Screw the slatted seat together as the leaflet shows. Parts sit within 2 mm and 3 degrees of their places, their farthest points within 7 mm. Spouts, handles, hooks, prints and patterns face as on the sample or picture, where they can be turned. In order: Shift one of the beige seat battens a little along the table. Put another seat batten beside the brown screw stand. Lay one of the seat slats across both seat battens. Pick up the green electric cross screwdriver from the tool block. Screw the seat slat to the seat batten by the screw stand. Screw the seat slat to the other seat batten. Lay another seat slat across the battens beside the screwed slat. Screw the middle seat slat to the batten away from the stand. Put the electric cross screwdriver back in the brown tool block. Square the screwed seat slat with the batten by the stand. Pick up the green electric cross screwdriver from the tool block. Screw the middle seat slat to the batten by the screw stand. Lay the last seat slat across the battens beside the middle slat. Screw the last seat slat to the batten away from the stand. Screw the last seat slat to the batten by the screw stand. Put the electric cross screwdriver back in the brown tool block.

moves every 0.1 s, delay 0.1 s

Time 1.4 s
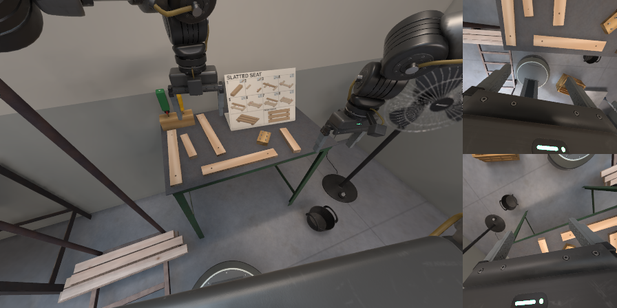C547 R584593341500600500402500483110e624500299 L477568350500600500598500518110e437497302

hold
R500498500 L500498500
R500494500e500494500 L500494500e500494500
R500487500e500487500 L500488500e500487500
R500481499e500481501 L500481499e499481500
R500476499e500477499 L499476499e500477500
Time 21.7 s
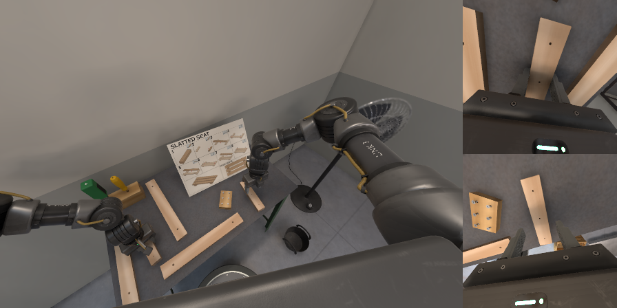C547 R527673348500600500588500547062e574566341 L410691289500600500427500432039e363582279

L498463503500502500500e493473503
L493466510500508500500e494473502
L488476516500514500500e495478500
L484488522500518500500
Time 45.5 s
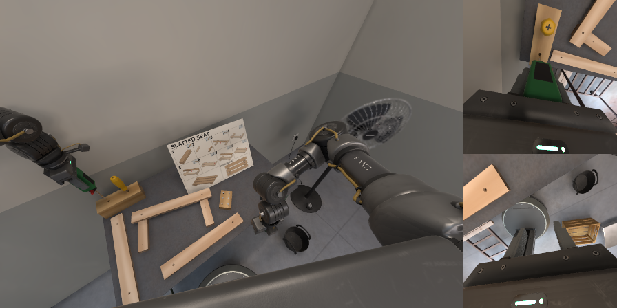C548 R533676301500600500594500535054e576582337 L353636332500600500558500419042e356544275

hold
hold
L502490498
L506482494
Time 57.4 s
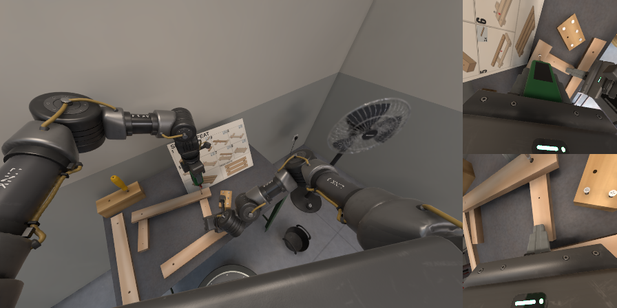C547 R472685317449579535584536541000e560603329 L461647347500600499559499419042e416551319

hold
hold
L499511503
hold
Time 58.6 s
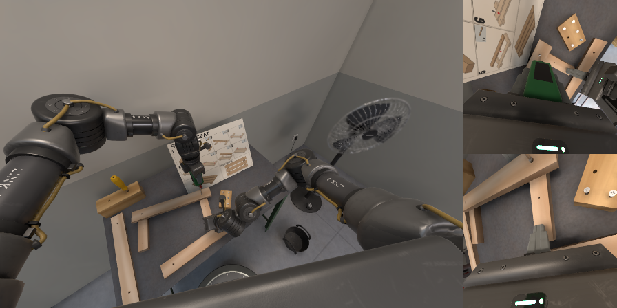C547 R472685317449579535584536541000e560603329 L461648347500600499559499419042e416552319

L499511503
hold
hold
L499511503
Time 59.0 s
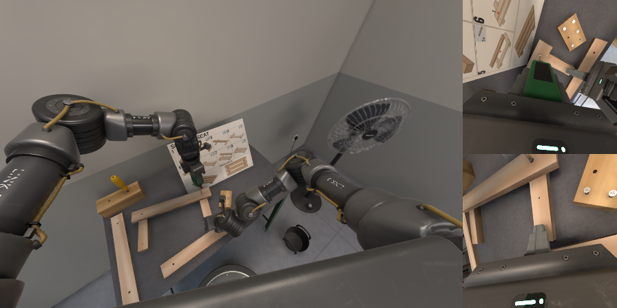C547 R472685317449579535584536541000e560603329 L461648347500600499559499419042e416552319

hold
L499511503
hold
L499511503
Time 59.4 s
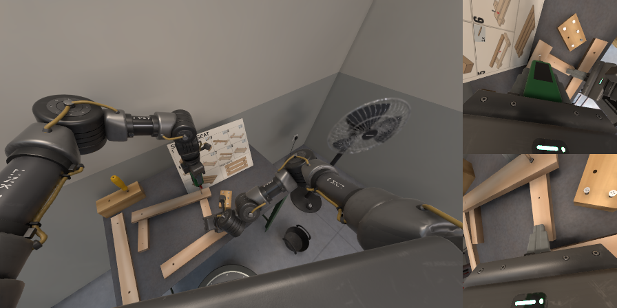C547 R472685317449579535584536541000e560603329 L461649347500600499559499420042e416552319

hold
L499511503
L499511503
hold
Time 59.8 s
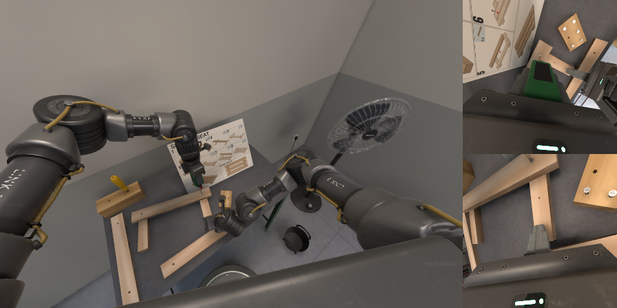C547 R472685317449579535584536541000e560603329 L461649347500600499559499420042e416552319

hold
hold
L499503503
R501508499 L500495503
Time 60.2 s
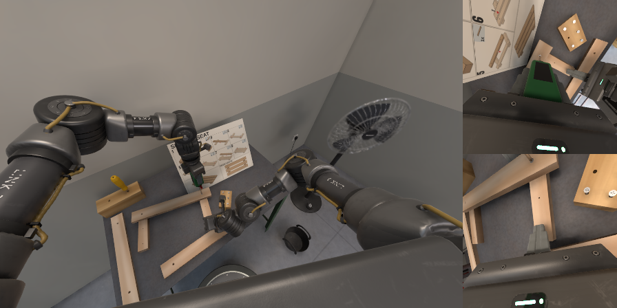C547 R472685317449579535584536541000e560603329 L461649347500600499559499420042e415552319

R501504499 L504481504
R500499500 L511470504e507477500
R501490500e500494503 L528473503e523481503
R505482499499500499500e503489505 L542486502e538492505
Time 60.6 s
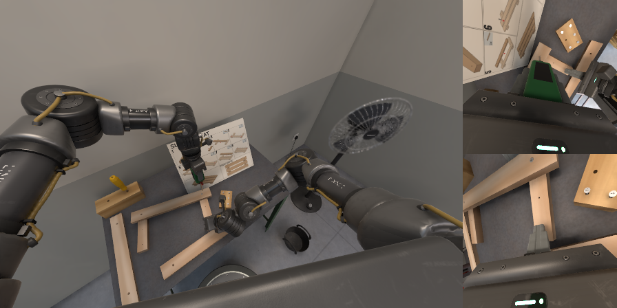C548 R473683315450580534584535541000e561602329 L466640347500600500558500419042e419545318

R520479494496500495500e511485506 L552495504e548500505
R539486490493500490500e516488507 L550502504e548505503
R553491488491500487500e516485508 L542504504
R559496487490500485500e512481510 L531506503
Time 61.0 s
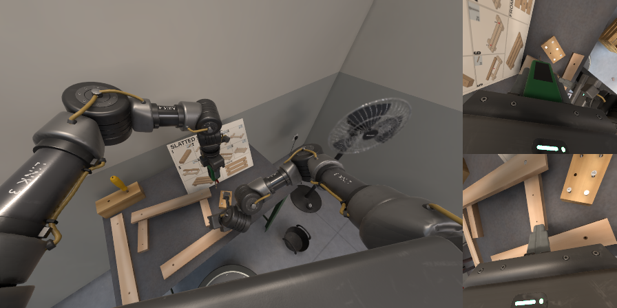C548 R482678313457586528587531540000e564599331 L483640349500600500558500419042e433546320

R562498485489500483500 L517508501
R563499485489500482500 L506509500
R564499484489500482500 L501507500
R564499484489500483500 L500503500
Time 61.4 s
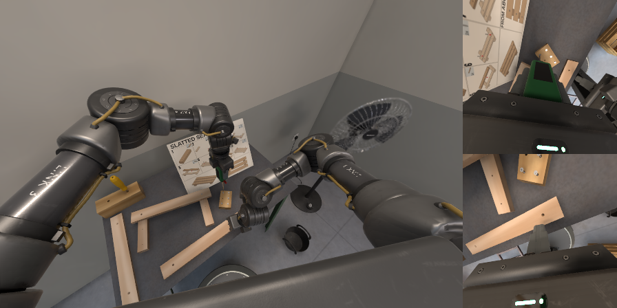C547 R510676306479597514592515536000e571590335 L490644349500600500558500419042e442550320

R560498486490500484500
R553498487491500486500e514485504
R538498490493500490500
R525499493495500493500
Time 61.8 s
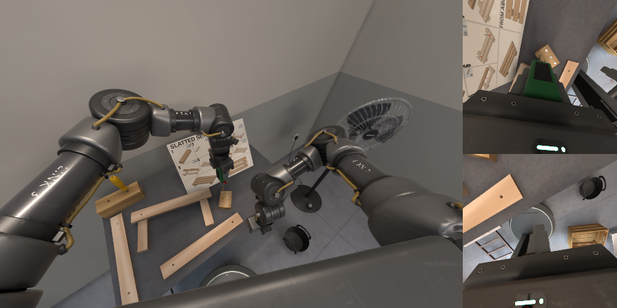C548 R530675302496600502594503535000e577584336 L490644349500600500558500419042e442550320

R512500496
hold
hold
hold
hold
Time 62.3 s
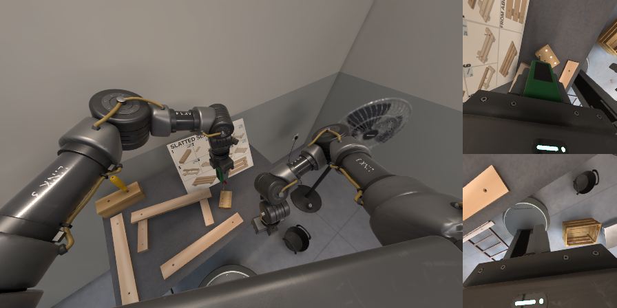C548 R533675301499600500594501535000e578584336 L490644349500600500558500419042e442550320

R500500500
L500499498
hold
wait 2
L499504499
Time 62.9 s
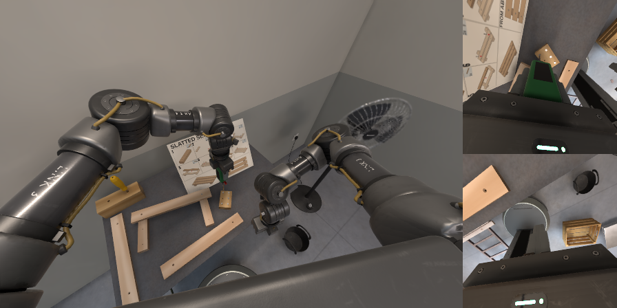C548 R533675301499600500594501535000e578584336 L490644349500600500558500419042e442550320

L498509497
L498512497
L499512498
L499511499
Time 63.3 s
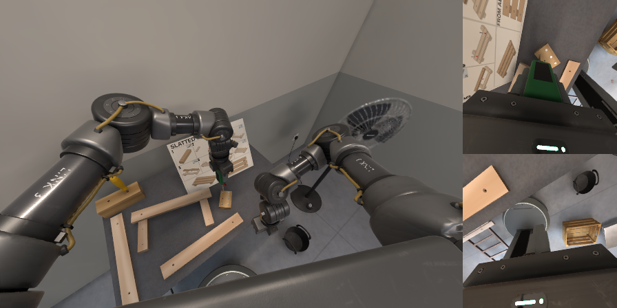C548 R533675301499600500594501535000e578584336 L489649348500600500558500419042e442553320

L500509500
hold
L500506499
hold
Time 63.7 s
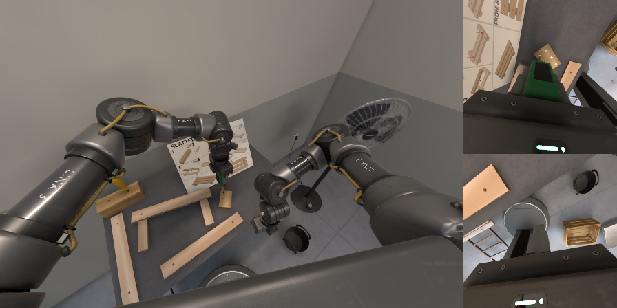C547 R533675301499600500594501535000e578584337 L489650349500600500559500419042e442555320

hold
hold
hold
R500494500 L499498500
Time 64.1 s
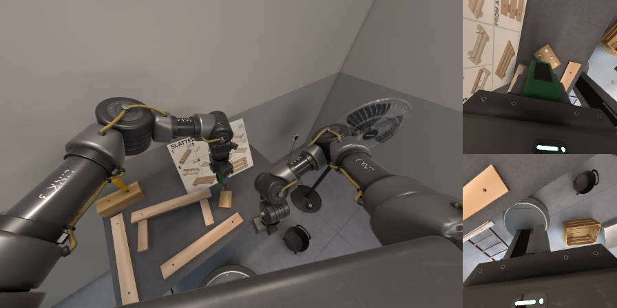C547 R533675301499600500594501535000e578584337 L489650349500600500559500419042e442554320

R500488501500500499500 L499490500
R500481501 L500476500
R499478500e489476509 L500464499
R499480498e488474509 L500457499
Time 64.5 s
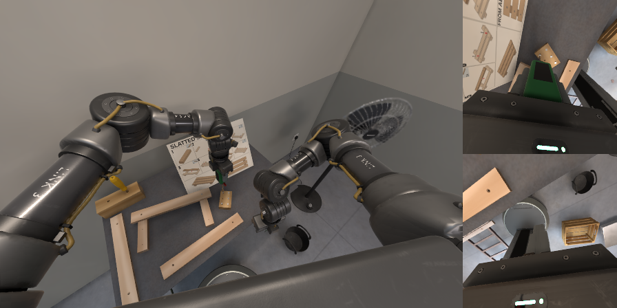C548 R533669301500600500594500535000e576578338 L489642348500600500559500419042e440549319

R500486498e490479506 L500457499e497468497
L500460500e500464496
L500466500e500466495
R500500500 L500475500e501476496
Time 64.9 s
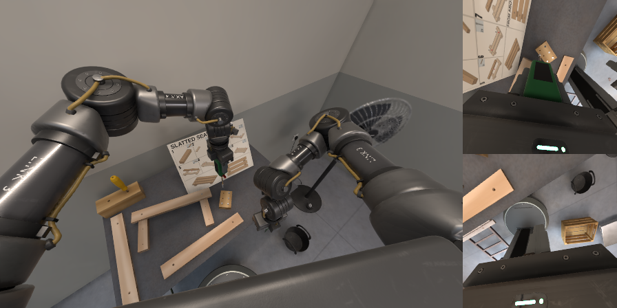C547 R534665301500600500594500535000e573572340 L489628348500600500558500419042e440539319

L501483500
L500491499
hold
hold
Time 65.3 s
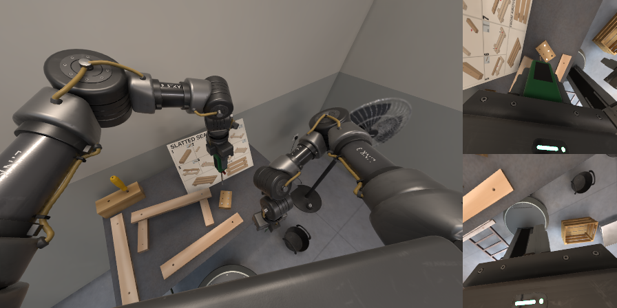C547 R533665301500600500594500535000e573573340 L489623348500600500558500419042e440533318

L500499500
hold
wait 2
B499500503
B498500513
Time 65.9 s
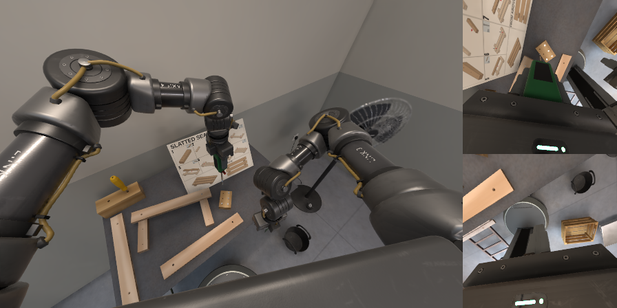C548 R533665301500600500594500535000e573573340 L489623348500600500558500419042e440533318

B496500528
L498498499 B493500542
L496498499 B491500554
B490499564
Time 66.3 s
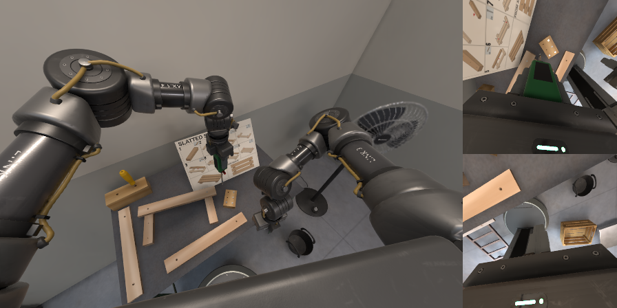C548 R533666301500600500594500535000e572573340 L489623348500600500558500419042e439533317

R498499499 B489499569
L499499499 B488499572
B488499572
B489499570
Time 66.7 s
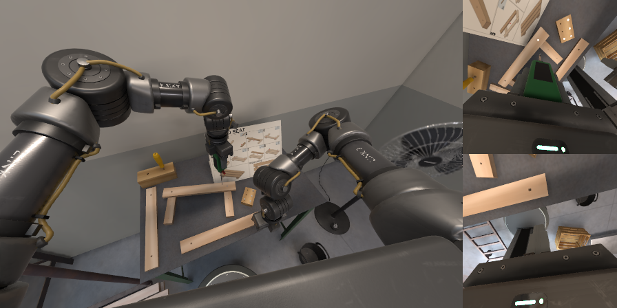C548 R533665301500600500594500535000e570573341 L489623348500600500558500419042e437533315

B489499566
B490499557
B493500545
L502499500 B495500532
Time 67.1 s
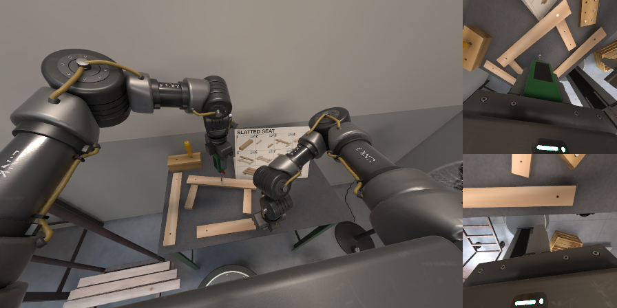C547 R533665301500600500594500535000e572573341 L489623348500600500558500419042e438533317

L503499501 B497500519
R503501500 L503499501
L503499500
hold
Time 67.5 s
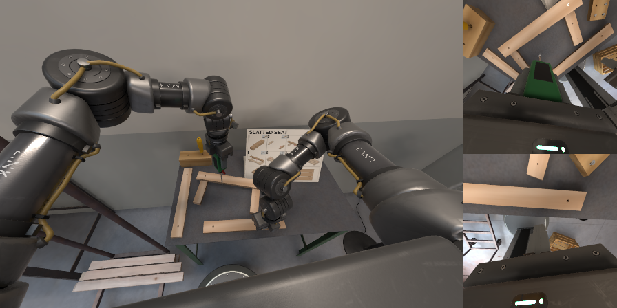C547 R533665301500600500594500535000e573573340 L489623348500600500558500419042e440533318

hold
hold
R492501503501500501500 L493502506
R483503508503500501500 L485505514
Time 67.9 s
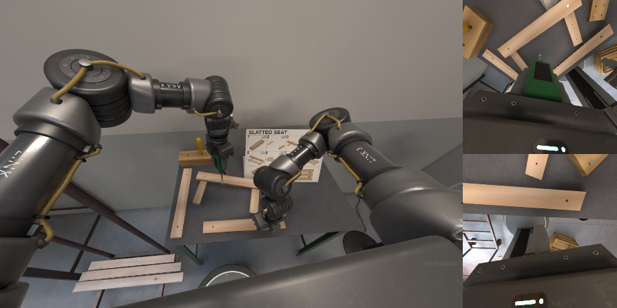C547 R533666301500600500594500535000e573573340 L489623348500600500558500419042e440533318

R470505516505500502500 L474511526
R459507522507500503500 L464515534
R452508526509500504500 L459517539
R449508527509500504500 L458517540
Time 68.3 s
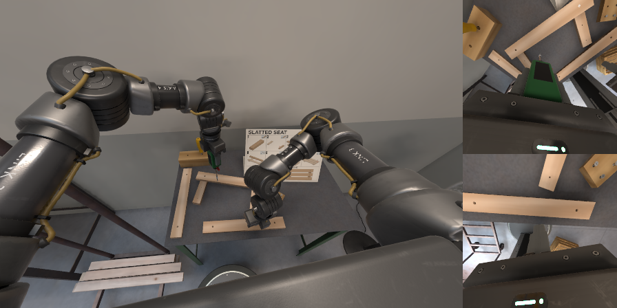C547 R523667306497600506594500535000e565574340 L480627357500600500558500419042e437536319

R449508527509500505500 L463516536
R449508527509500505500e465504495 L470514531
R450508527510500505500 L482513520
R450508526510500505500 L492512510
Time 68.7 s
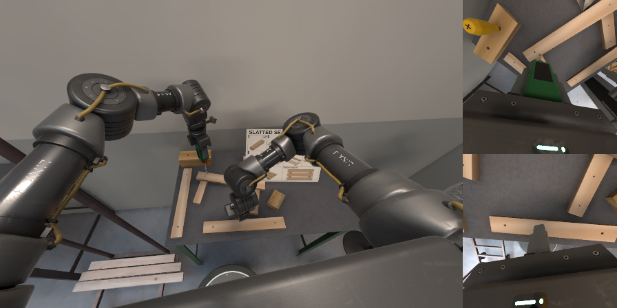C548 R503671317492598518594502535000e552576339 L466634371501600499559499419042e438544319

R450508526510500505500 L497508502
R450507526509500504500
R450507527509500504500
R449507526509500505500
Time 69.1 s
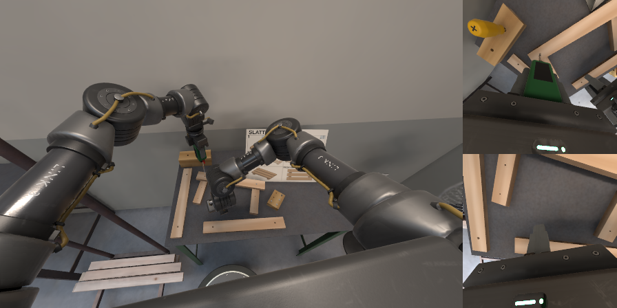C548 R481675329486594531594502535000e535580334 L463638374500600500558500419042e439547320

R451507526509500505500
R454507525509500505500e469506485
R462509520508500504500
R472510515506499503500e483512487
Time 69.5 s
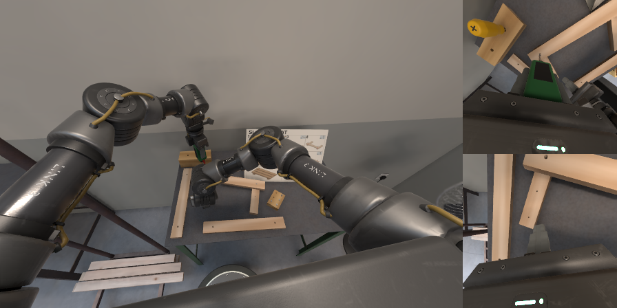C548 R462678339481589542593504535000e524583328 L463638374500600500558500419042e439547320

R484512508e495516491
R494513504502500501500e501516494
R500512501
R501510500
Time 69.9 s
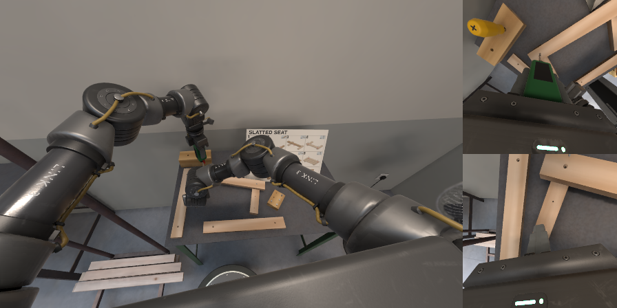C548 R456682342479587545593504536000e522588325 L463638374500600500558500419042e439547320

R500508499
R500506499
R500505499
R501505499
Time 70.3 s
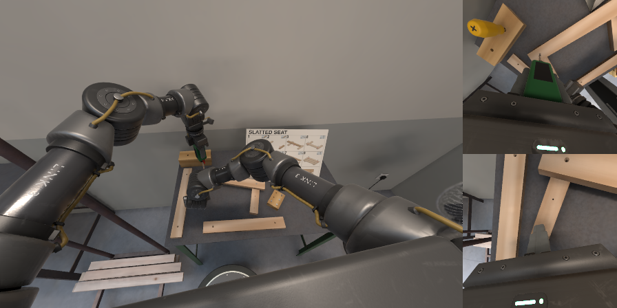C548 R456685342479586545593504536000e522590325 L463637374500600500558500419042e439547320

R501506499
R501509498e503509497
Re504509497
L499500501
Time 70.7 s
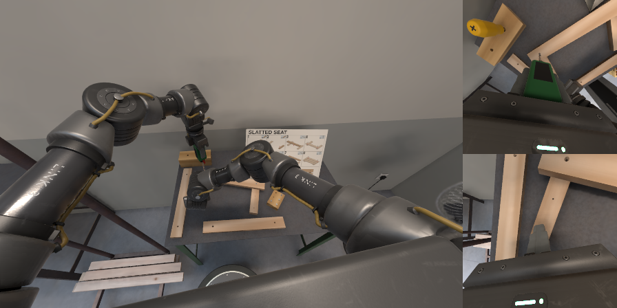C547 R455686342478586547593504536000e522591325 L463637374500600500558500419042e439547320

hold
hold
hold
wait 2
L499500503
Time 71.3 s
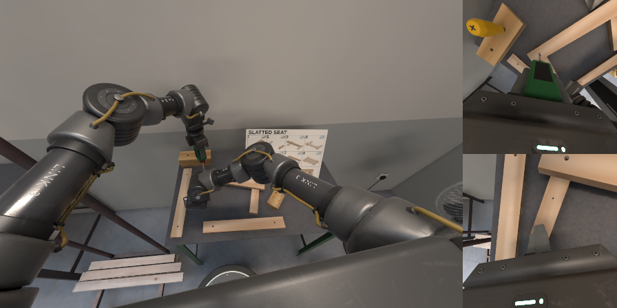C547 R455686342478586546593504536000e522592325 L463638374500600500558500419042e439547320

hold
L499500502
hold
hold
R501509501
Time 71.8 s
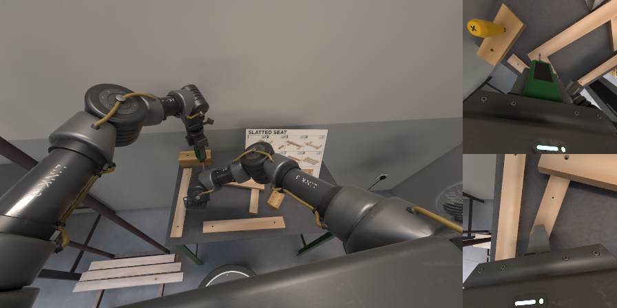C547 R455686342478586546593504536000e522592325 L463638375500600500558500419042e439548321

L498502501
L497506499
L496510499
L497512500
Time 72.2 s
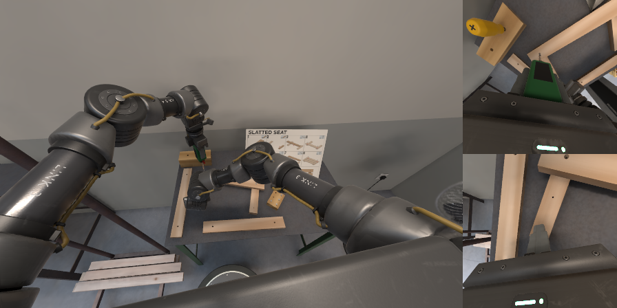C547 R455686342478586546593504536000e522592325 L462639374500600500558500419042e438549321

L498513502
L498512502
L498512502
L499510502
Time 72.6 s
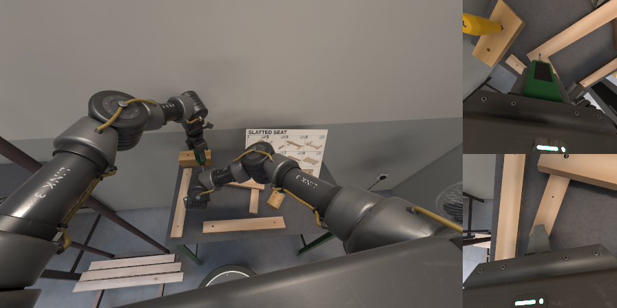C547 R456686342478586546593504536000e522592325 L462643374500600500558500419042e438552321

L499508502
hold
hold
R500510503 L499505503
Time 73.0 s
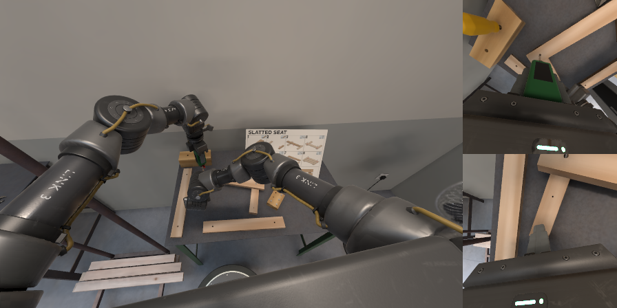C547 R456686342478586546593504536000e522592325 L462646374500600500558500419042e439554321

R500510504 L499508504
R499511505 L499510503
L499511503
L498512503
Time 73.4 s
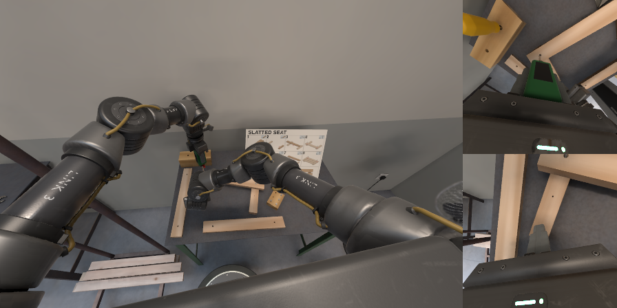C547 R455686343478586546593504536000e522592326 L462646375500600501559501419042e440555322

hold
L498512503
hold
L498512503
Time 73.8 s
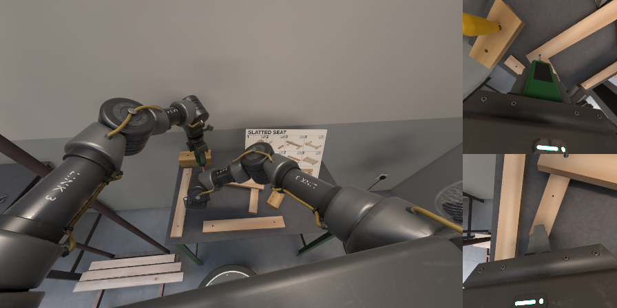C547 R455686343478586546593504536000e522592326 L462647376500600500559500419042e440555322

hold
L497512503
hold
L497512504
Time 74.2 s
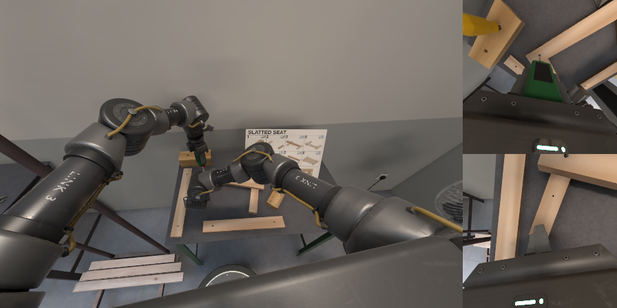C547 R455686343478586546593504536000e522592326 L462647375500600500559500419042e440555322

hold
L498512503
hold
R500511505 L497512503
